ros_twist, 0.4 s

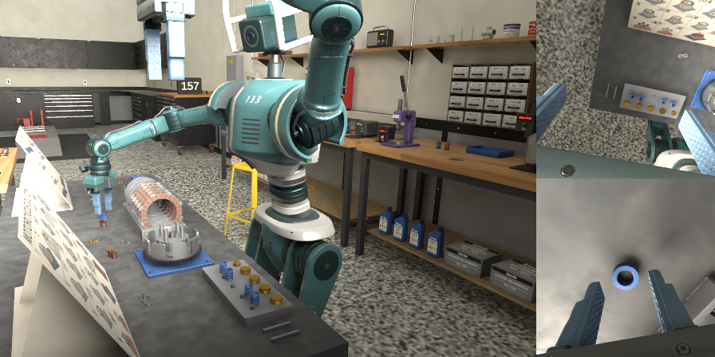R 446 -431 913, 0 1 -100, -71 -71 -1, 44. L 435 408 1361, 0 0 -100, 0 -100 0, 110. Base. Camera 597 1036 1355, -46 -86 -23, -88 47 1

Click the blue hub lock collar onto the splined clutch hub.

right_twist: {linear: {x: 0.001, y: -0.002, z: -0.048}, angular: {x: 0.00, y: 0.00, z: 0.00}}
right_gripper: {position: 0.044}
left_twist: {linear: {x: 0.000, y: 0.000, z: 0.000}, angular: {x: 0.00, y: 0.00, z: 0.00}}
left_gripper: {position: 0.110}
cmd_vel: {linear: {x: 0.000, y: 0.000}, angular: {z: 0.000}}
